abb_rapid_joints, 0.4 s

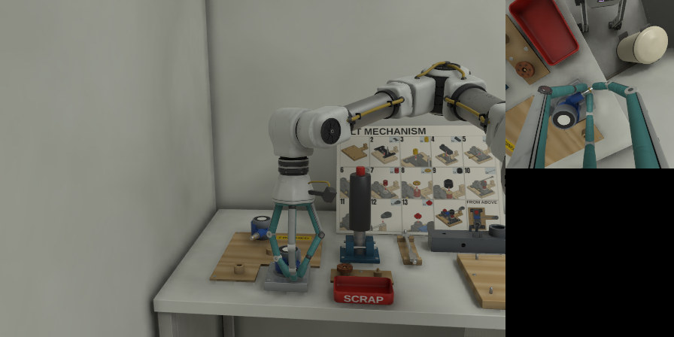R joints 120 55 -109 128 100 -78 17, 516 -185 829, -3 7 -100, 61 79 4, 13, tips 0 -12 199, 11 6 199, -12 7 199. Torso joints 213. Base. Camera 64 679 1277, 52 -82 -23, -85 -52 -3
MoveAbsJ [120.2,55.1,-108.8,127.5,100.3,-78.1,17.1], vmax, fine, tool0;
g_MoveTo 12.8;
Set_thumb [0.0,-12.0,198.8];
Set_index [11.3,5.9,199.1];
Set_middle [-11.9,6.8,199.3];
Set_torso [213.2];
Set_base [0.0,0.0,0.0];

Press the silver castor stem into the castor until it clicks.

g_MoveTo 28.5;
Set_thumb [0.0,-20.1,198.9];
Set_index [17.7,10.3,199.1];
Set_middle [-18.3,10.2,199.2];
Set_base [0.1,0.0,0.0];
